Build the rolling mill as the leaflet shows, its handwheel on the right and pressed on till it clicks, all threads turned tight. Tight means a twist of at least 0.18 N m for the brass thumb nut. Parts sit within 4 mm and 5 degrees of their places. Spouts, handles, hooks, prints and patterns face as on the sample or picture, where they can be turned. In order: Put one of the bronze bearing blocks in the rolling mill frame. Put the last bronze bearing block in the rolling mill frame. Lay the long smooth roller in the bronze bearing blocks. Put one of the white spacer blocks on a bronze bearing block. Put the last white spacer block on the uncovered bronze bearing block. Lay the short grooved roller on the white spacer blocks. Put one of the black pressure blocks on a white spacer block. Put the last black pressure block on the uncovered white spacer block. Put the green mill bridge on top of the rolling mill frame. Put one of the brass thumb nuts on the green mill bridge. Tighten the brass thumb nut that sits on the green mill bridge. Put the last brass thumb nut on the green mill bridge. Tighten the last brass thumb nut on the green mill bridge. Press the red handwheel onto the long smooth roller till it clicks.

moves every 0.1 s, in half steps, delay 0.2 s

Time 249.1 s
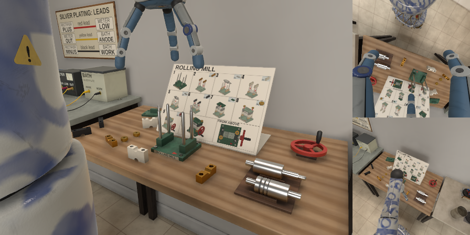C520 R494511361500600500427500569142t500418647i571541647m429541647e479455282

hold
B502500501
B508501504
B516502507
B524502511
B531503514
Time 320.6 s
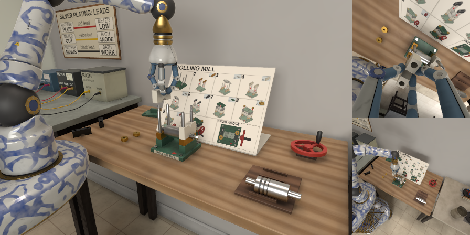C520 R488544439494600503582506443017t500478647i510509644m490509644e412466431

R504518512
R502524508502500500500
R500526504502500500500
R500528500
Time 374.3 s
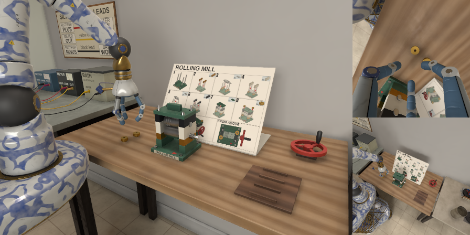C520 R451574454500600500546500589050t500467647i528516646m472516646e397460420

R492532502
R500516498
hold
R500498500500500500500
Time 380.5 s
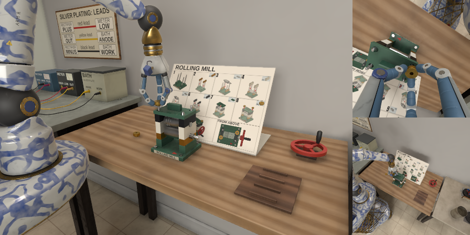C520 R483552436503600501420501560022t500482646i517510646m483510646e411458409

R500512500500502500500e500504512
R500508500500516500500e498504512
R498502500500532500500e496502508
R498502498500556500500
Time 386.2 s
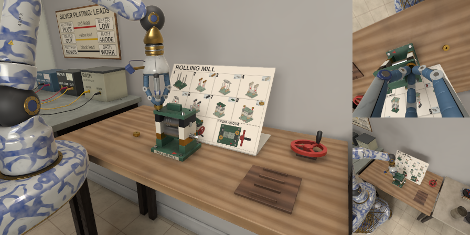C520 R483551437500600500499500600004t500490646i509506646m491506646e410460416

R500512498500614500500t500505498i493496497m507495497e487516546
R500510500500614500500t500508496i489493494m511493494e489520548
R500510500500614500500m509494495e489524550
R500508502500614500500t500505498i493496496m507496496e489528554
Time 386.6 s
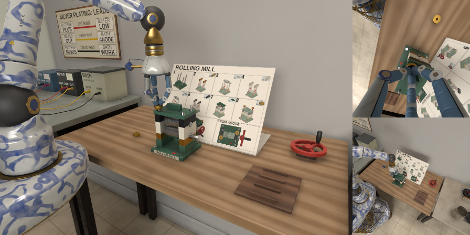C520 R483552436499600500573500568000t500492645i507504645m494504645e408462424

R500508502500614500500t500504499i494497497m505496497e491532556
R502508500498616500500t500503499i495498497m504497497e491536558
R502508500498614500500i496498498m503497498e493540558
R502508500500612500500t500501500i497499499m502498499e495542558
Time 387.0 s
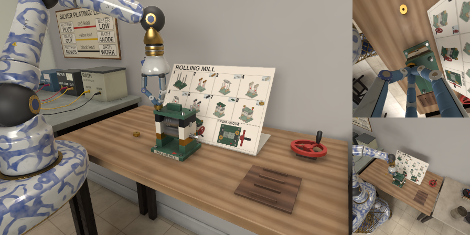C520 R483552436499600500600501493000t500493645i507503645m494504645e405467434

R502508500500614498500e497546558
R502508500498614498500e499550554
R502508500498614500500t500501500i498499499m502499499e501552552
R502508500500614500500i499500500m501499500e505552548
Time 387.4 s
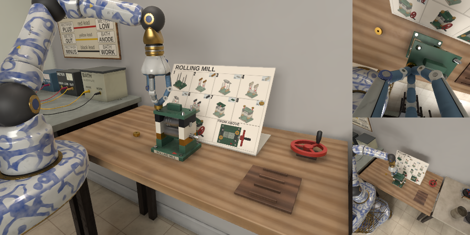C520 R483552437499600500563501422000t500492645i507503645m494504645e404476446

R504508500500614498500t500500501m500499500e507552546
R504508498498614500500t500499500i500501500m499500500e509554542
R504508498498616500500e511554538
R502506498498610500500e511552534
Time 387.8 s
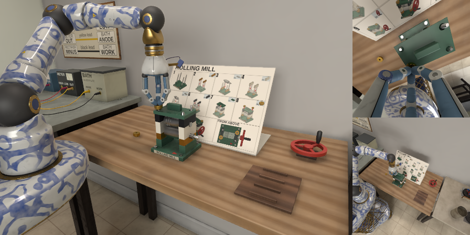C520 R483552437500600501486501401000t500492646i507504646m493504646e405486455

R502496498500584500500t500501501i499499500m502499500
R502486500500556500500t500504499i494497498m506497498
R500486500500528500500t500498501i501501501m498501501
R500494500m498501501
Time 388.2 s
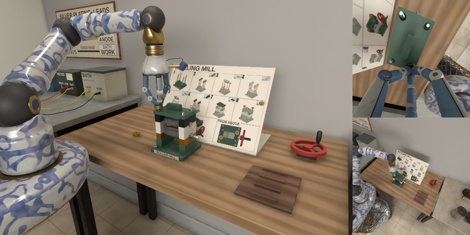C520 R483551437499600500426500432001t500491646i507504646m493504646e407495461

hold
hold
R500500500500454500500
R500500500500410500500e488464478
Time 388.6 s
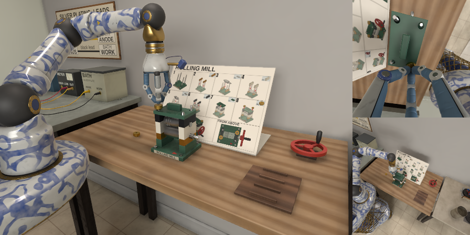C520 R483550437499600500421500438004t500489647i508505646m492505647e407496462

R498500498500392500500
R498500500500392500500
R500500502500392500500e489454464
R500500500500390500500
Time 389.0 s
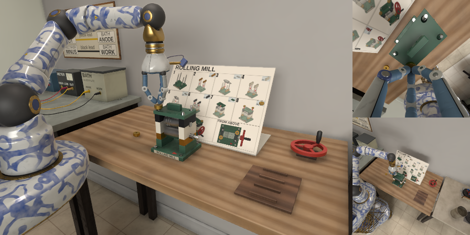C520 R483550436499600500472500404004t500489647i508505646m492505647e406489458

R500500500500390500500e493456460
R500498500500390500500
R500500500500392500500
R500500500502390500500e501458450
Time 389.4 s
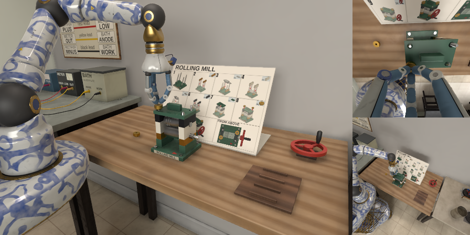C520 R483550436499600500549500413004t500489647i508505646m492505647e404479449

R500500500502390500500
R500500500500390500500
R500500500500390500500
R500500500500392500500e509472450
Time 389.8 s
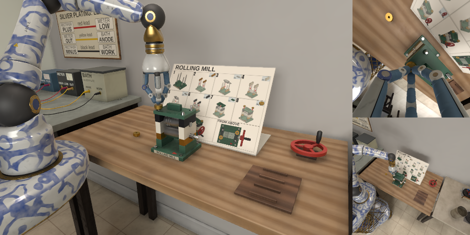C520 R483550437499600500597501476004t500489647i508505646m492505647e404470439

R500500500500392500500
R498500502500392500500
R500498500502392500500e511482458
R500500500500390500500
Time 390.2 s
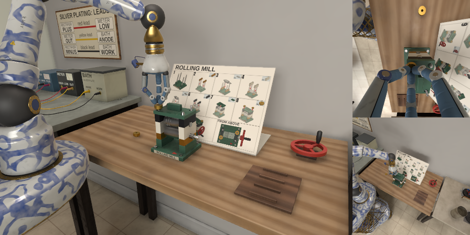C520 R483550437499600500585501553004t500489647i508505646m492505647e406464427

R500500500500392500500
R500500500500390500500
R500500500500390500500
R500500502500390500500e508496484
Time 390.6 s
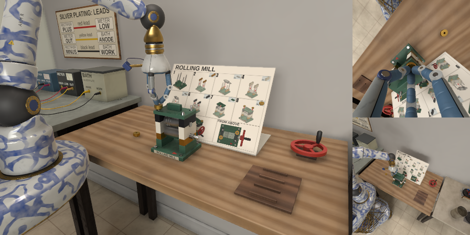C520 R483550436500600500521500598004t500489647i508505646m492505647e409460419

R500500500500390500500
R500500500500392500500
R500500500500392500500
R500502500502400500500
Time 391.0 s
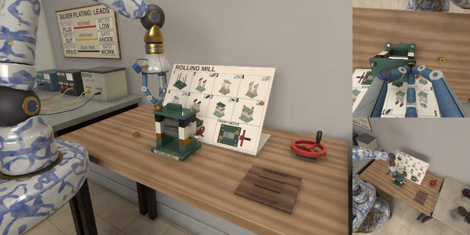C520 R483550437500600500444500583004t500489647i508505646m492505647e411459414

R500510500500450500500
R500516500500512500500
R498512502500564500500e496506520
R498512500500596502500
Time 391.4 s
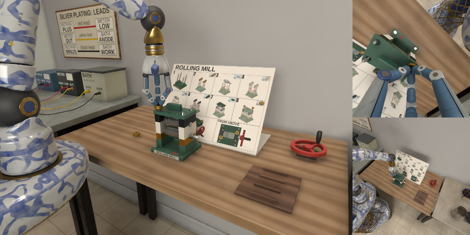C520 R483551436500600500411500545004t500489646i509505646m492505646e412459411

R498512500500612502500i501500500m499500500
R500512500500616502500t500501500
R498512500498614502500e493510530
R498512502498614500500t500500501i501500501m498500501e491510536
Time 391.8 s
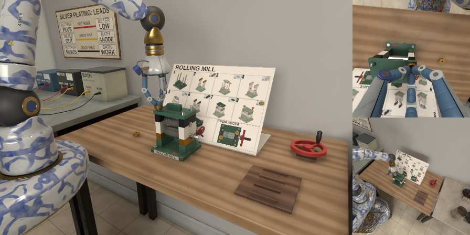C520 R483551436500600500459500591004t500490646i509505646m492505646e411459414

R498512502500614500500e491512538
R500512500500614500500e491514540
R500512500500616502500e491518544
R500512500500614500500t500499501m498499501e489520546
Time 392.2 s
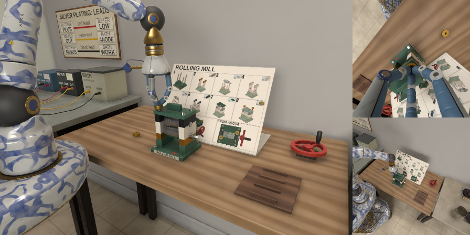C520 R483551436500600500539500592004t500490646i509506646m492506646e409461420

R500512500500614500500e489524550
R500512500500614500500m497499501e489528556
R502512500500614500500i501499501e489534558
R502512500498614500500e491538558
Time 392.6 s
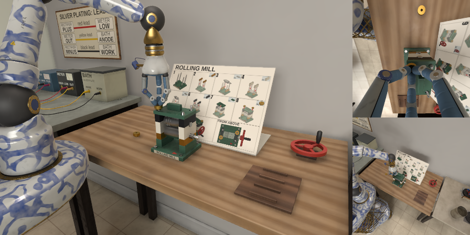C520 R483551437499600500594501533004t500490646i509506646m492506646e406465429

R502512500498614500500t500498501e493540558
R502512498498614500500e493544560
R500512498500614498500m498500501e495548558
R500512498498614498500t500499501e497550556
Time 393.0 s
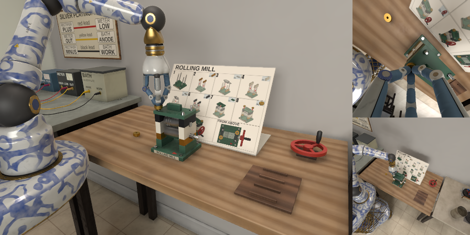C520 R483552437499600500589501454005t500490647i509505646m491504646e405472440

R500510500498614500500i500501501e501552552
R502510500498614500500m498501501e505554550
R502510498500614500500i500502501e507554546
R502510498500614500500m499501501e509554542
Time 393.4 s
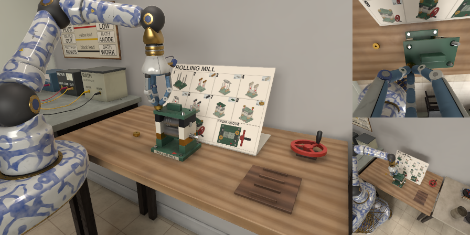C520 R483552437499600500527501404005t500489647i509504647m490504647e404481451

R502510498498614500500e509554538
R502508498498612500500e511552534
R502498498498584500500m500502502e508538524
R502490498498554500500i501503501m500502501
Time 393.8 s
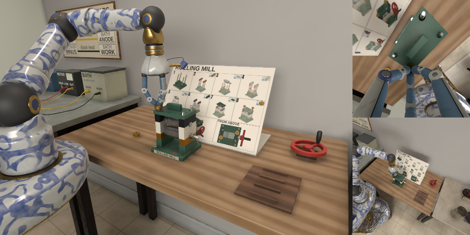C520 R483552437500600500448500415005t500490647i509504647m490504647e406491459

R500488500500528500500i501501500m501502501
R498492500500512500500t500501499m501500499
R500498500i500499499m501499499
hold
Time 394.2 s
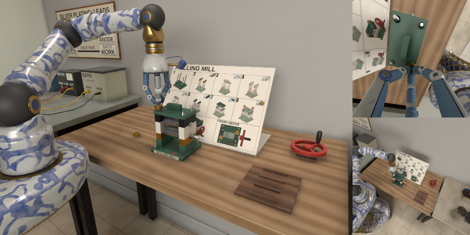C520 R483550436499600500422500438007t500489647i509506647m490506648e407496462

hold
R500500500500456500500
R500500500500410500500
R500500500500392500500e489454470
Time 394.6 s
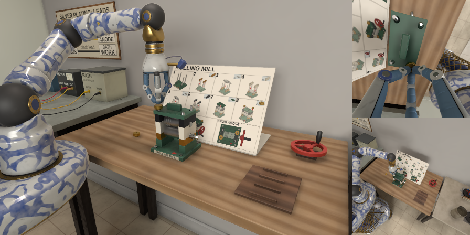C520 R483550436499600500423499436005t500490646i509505646m491505647e407496462

R500500500500390500500
R500500500500392500500
R500500500500392500500e493456462
R500500500500392500500
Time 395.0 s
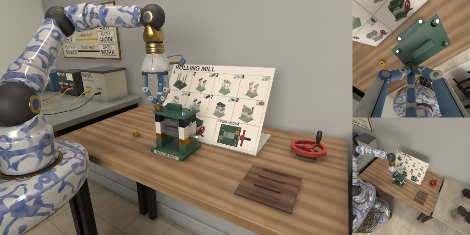C520 R483550437499600500492500400005t500490646i509505646m491505647e405487456

R500500502500390500500
R500500500500390500500e499456454
R500500500500392500500
R500502500500390500500
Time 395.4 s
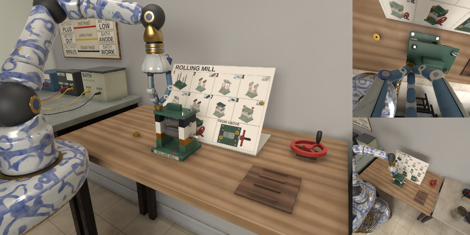C520 R483550436500600500566500425005t500490646i509505646m491505647e404477447

R500500500502390500500e507464446
R500500500500390500500
R500500500500390500500
R500500500500392500500e513474450
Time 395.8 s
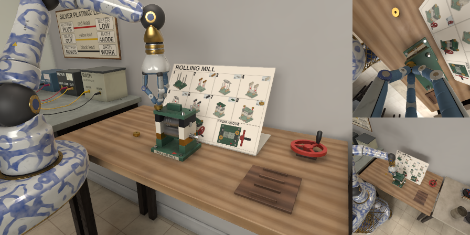C520 R483550436500600500600500495005t500490646i509505646m491505647e405468436

R500500500500392500500
R498500502500390500500
R498498500500392502500e511486464
R500500500500392500500
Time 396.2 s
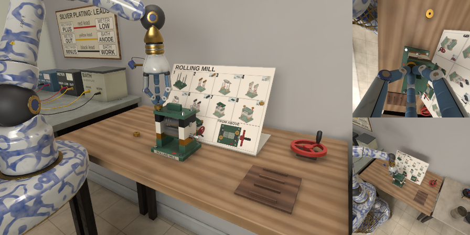C520 R483551437500600500573500569005t500490646i509505646m491505647e407463425

R500500502500390500500
R500500498500390500500
R500500500500390500500e508496482
R500500500500390500500
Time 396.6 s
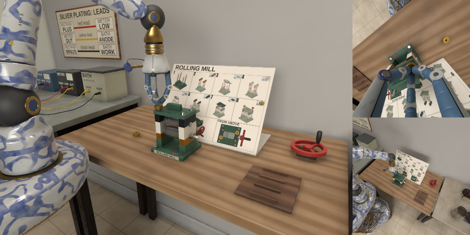C520 R483550436500600500501500600005t500490646i509505646m491505647e410460417

R500500502500392500500
R500500500502392500500
R500502500502400502500
R500510498500450500500
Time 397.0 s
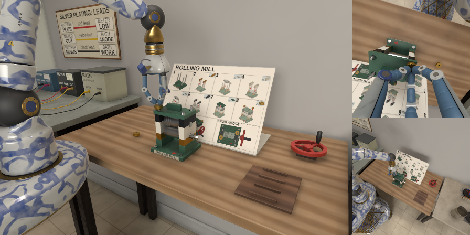C520 R483551437500600500429500571005t500490646i509505646m491505647e411459413

R500516500500512500500
R498514502500564500500e496504520
R498512500498596500500
R498512500498610502500
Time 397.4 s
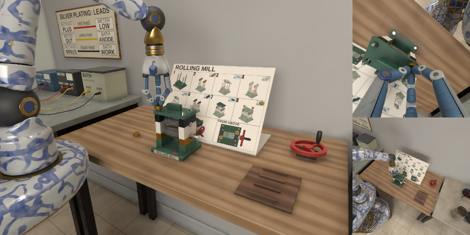C520 R483552436500600501416499554004t500490646i509505646m491505646e412459412

R500512500500614502500
R500512500500616502500i500500501e493510532
R498512500498614500500e491512536
R498512500498614502500t500499501m499500501e491512538
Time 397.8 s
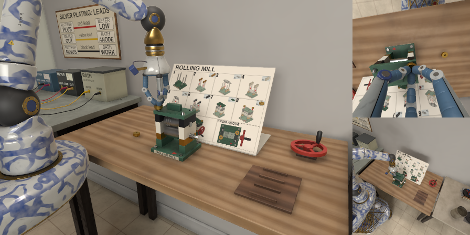C520 R483552436500600501479499598004t500490646i509505646m492505646e411459415

R500512500500616502500e491516540
R500512498500616500500e489518544
R500512500498614500500m499501501e487522550
R500512500498614500500e489524554
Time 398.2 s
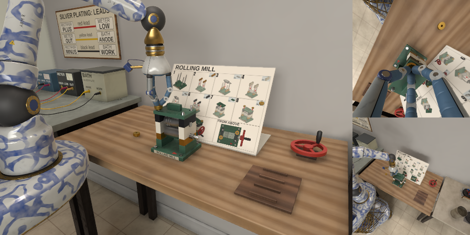C520 R483552437499600501557500582004t500490646i509505646m492505646e409462422

R500512498500616500500i500501501m498501501e489530556
R500512498500616500500e491534558
R500512498498614500500e493538560
R500512498498616500500e493542562
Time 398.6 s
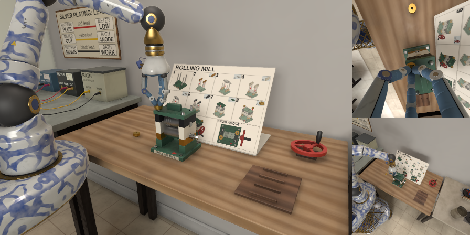C520 R483552437500600501599500514004t500490646i509505647m492505646e406466432

R500512498500616500500e495546560
R500512498500614500500e499548556
R500512498498614500500t500498501e501552554
R500512498498614500500e503554552
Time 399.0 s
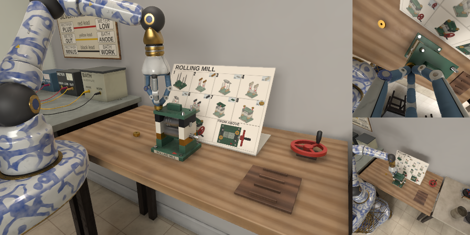C520 R483552437500600501577501437004t500490646i509504646m491505646e404474444

R500512498498616500500i500502501e505554550
R500512500500616500500t500499501e509554546
R502512500500616500500i500503501m498502501e511556542
R502510498498616500500i500503501e513556538
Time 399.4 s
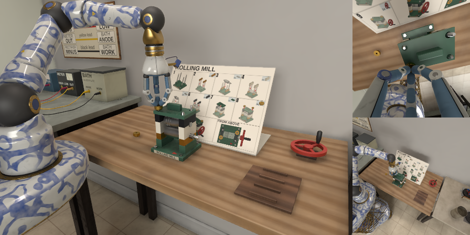C520 R483552437500600500507500400004t500489647i509504646m491505646e404484453

R502508498498610500500i500503501e513552534
R502500498500584500500e510536522
R500490498500556500500i501503501
R500488500500528500500
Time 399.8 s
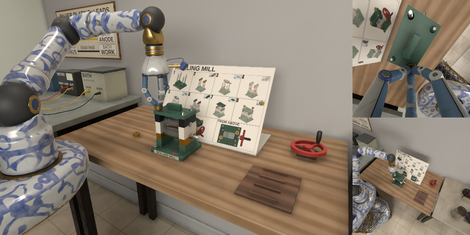C520 R483552437500600500434500425005t500490647i508505647m490505647e406494461

Ri501499500m501499500
Rt500501499
Ri500498499
R500500500498492500500
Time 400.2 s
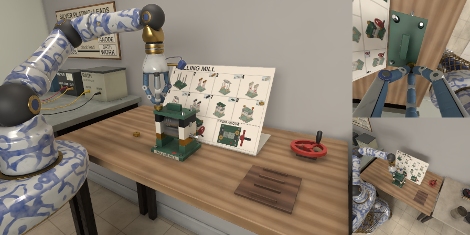C520 R483550436500600500421500438007t500489647i509507647m490506647e407496462

R500500500500456500500
R500500500500416500500e492464478
R500500500500394500500
R500500500500392500500
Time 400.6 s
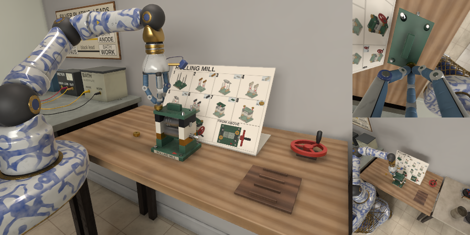C520 R483550437499600500437500423005t500490646i509505646m491505647e407495461

R500500500500390500500e491454466
R500500500500392500500
R500500502500390500500
R500500500500390500500e495456454
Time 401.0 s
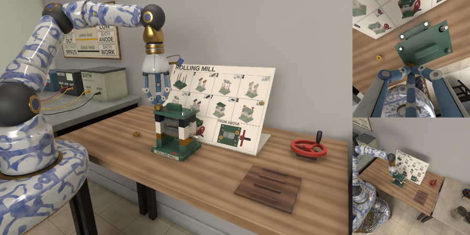C520 R483551436499600500511500401005t500490646i509505646m491505647e405485454

R500500500500392500500
R500500500500390500500
R500500500500390500500e503460450
R500500500500390500500
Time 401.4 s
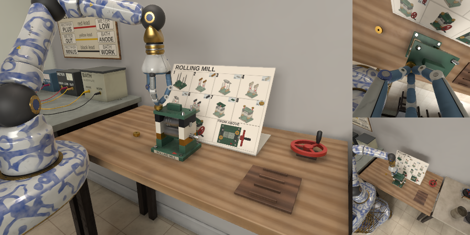C520 R483551437499600500579500439005t500490646i509505646m491505647e404475445

R500500502500392500500
R500500500502392500500e509470448
R500500500502392500500
R498500500500392500500
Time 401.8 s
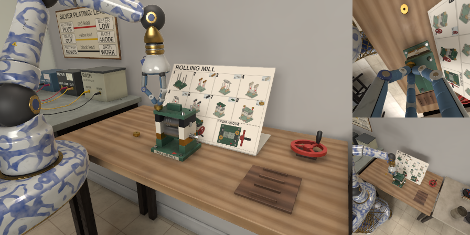C520 R483551437500600500599500516005t500490646i509505646m491505647e405467433

R500498498500390500500e513480458
R500500500500390500500
R500500502500392500500
R500500500500390500500
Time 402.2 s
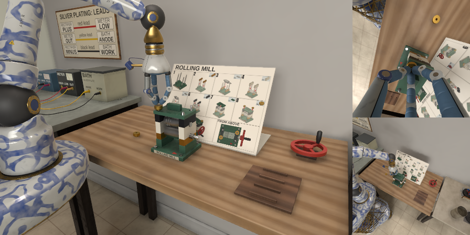C520 R483551436500600500558500582005t500490646i509505646m491505647e408462423

R500500500500392500500e508494478
R500500500500392500500
R498500500500392500500
R500500500500390500500
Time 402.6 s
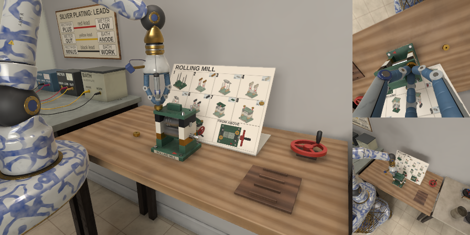C520 R483551436500600500481500598005t500490646i509505646m491505647e410460416

R500500500500390500500
R500502500500402500500
R500510500500452500500
R500516500500512500500e500504514
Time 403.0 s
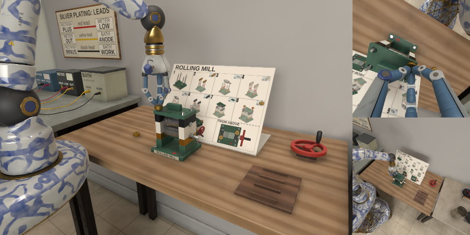C520 R483551436500600500416500555005t500490646i509505646m491505647e412459412

R500514500500564500500e496506520
R500512498500596500500e494506522
R498512498500612502500
R498512500500616502500t500499501i500500501
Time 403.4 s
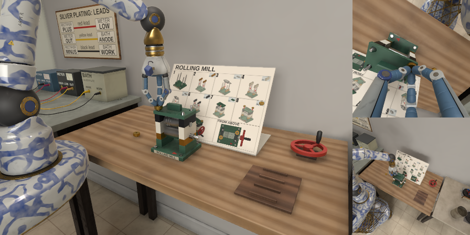C520 R483552437500600500426500568004t500490646i509505646m492505646e412459413

R498512500498614502500
R498512500498616502500e491512536
R498512498498616502500i501500501e489514542
R498512498500614500500e489516542
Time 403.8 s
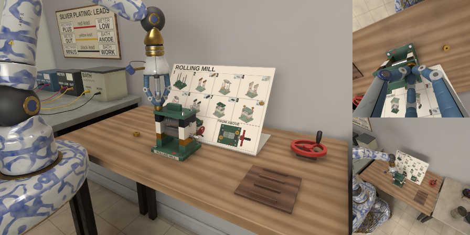C520 R483552437500600500499500600004t500490646i508505646m492505646e410460417

R500512498500614500500m499500501
R500512500498614500500
R500512500498616502500t500498501m498500501e489526556
R500512498500614500500e489532558
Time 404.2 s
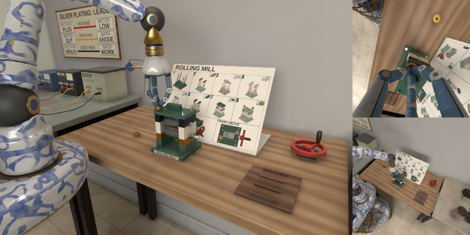C520 R483552436500600500573500568004t500490646i509505646m492506646e408462424

R498512498500614500500m498500501e489534560
R498512498498614500500e491538560
R500512500498616500500m497499501e495542560
R500512500500616500500i501501501e497548558
